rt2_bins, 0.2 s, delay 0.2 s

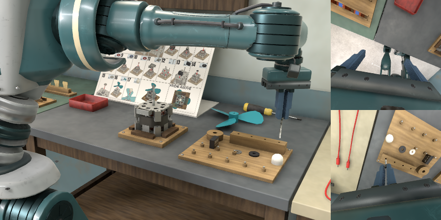R 368 -557 118, 0 -1 -100, -44 90 -1, 7. L 320 200 245, 0 0 -100, 0 -100 0, 110. Base. Camera -601 -594 435, 89 33 -32, 35 -93 1

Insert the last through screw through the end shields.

0 125 164 143 129 128 189 255 128 128 128 128 128 128 0 128 128 128
